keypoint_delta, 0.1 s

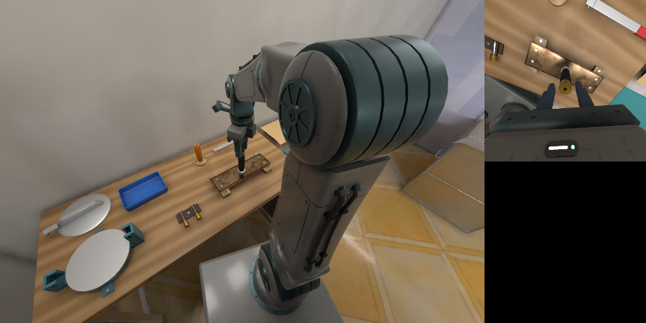R -3 434 453, 0 100 -1, 41 1 91, 40. Camera 580, 0 74 67, 100 0 0

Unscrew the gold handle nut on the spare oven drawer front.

R500500500477500518523500482
